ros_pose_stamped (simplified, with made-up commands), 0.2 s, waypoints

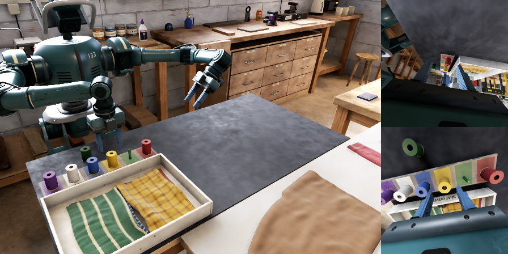R 501 -37 110, -1 0 -100, -1 100 0, 56. L 479 325 170, -7 -64 -76, 100 -10 0, 58. Base. Camera 1314 -293 651, -70 51 -50, 58 81 2
right_pose: {position: {x: 0.5013, y: -0.0373, z: 0.1103}, orientation: {x: 0.007, y: -1.000, z: -0.001, w: 0.004}}
right_gripper: {position: 0.0562}
left_pose: {position: {x: 0.4792, y: 0.3250, z: 0.1697}, orientation: {x: 0.695, y: 0.631, z: -0.257, w: 0.230}}
left_gripper: {position: 0.0584}
base: {forward: 0.0000, left: 0.0000, turn_left: 0.000}

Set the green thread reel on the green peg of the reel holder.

right_pose: {position: {x: 0.4676, y: -0.0501, z: 0.1003}, orientation: {x: 0.008, y: -1.000, z: 0.000, w: 0.002}}
left_pose: {position: {x: 0.4799, y: 0.3244, z: 0.1699}, orientation: {x: 0.695, y: 0.632, z: -0.256, w: 0.228}}
base: {forward: 0.0001, left: -0.0001, turn_left: 0.000}
